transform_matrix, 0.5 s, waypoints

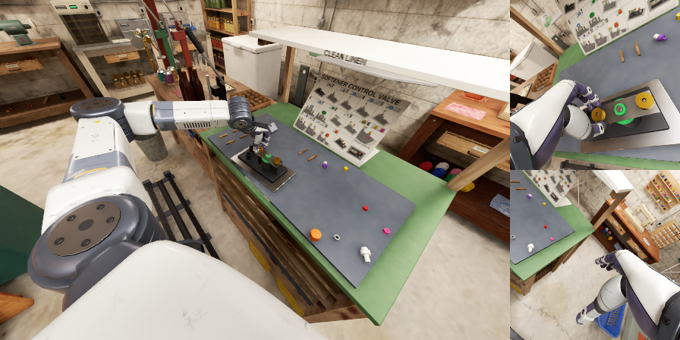R 289 -346 1195, 0 0 -100, 100 0 0, 96, tips 15 -12 123, 21 106 124, 4 106 125, -13 107 122, -28 104 102. L 550 352 960, -1 0 -100, -99 -10 1, 28, tips 15 -25 124, 24 -68 125, 6 -68 125, -10 -40 62, -21 -39 56. Base. Head 37 47. Camera 113 48 1401, 54 41 -73, 60 -80 0
right matrix: 0.000 1.000 0.000 0.289 1.000 0.000 0.000 -0.346 0.000 0.000 -1.000 1.195; gripper: 0.096; thumb: 0.015 -0.012 0.123; index: 0.021 0.106 0.124; middle: 0.004 0.106 0.125; ring: -0.013 0.107 0.122; little: -0.028 0.104 0.102
left matrix: 0.102 -0.995 -0.006 0.550 -0.995 -0.102 -0.002 0.352 0.002 0.006 -1.000 0.960; gripper: 0.028; thumb: 0.015 -0.025 0.124; index: 0.024 -0.068 0.125; middle: 0.006 -0.068 0.125; ring: -0.010 -0.040 0.062; little: -0.021 -0.039 0.056
base: 0.000 0.000 0.000
head: 0.646 0.820

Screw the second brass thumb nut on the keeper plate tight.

left matrix: 0.945 -0.328 -0.004 0.550 -0.328 -0.945 0.004 0.353 -0.005 -0.002 -1.000 0.960; middle: 0.006 -0.069 0.125; ring: -0.010 -0.040 0.066; little: -0.021 -0.039 0.059
head: 0.645 0.820
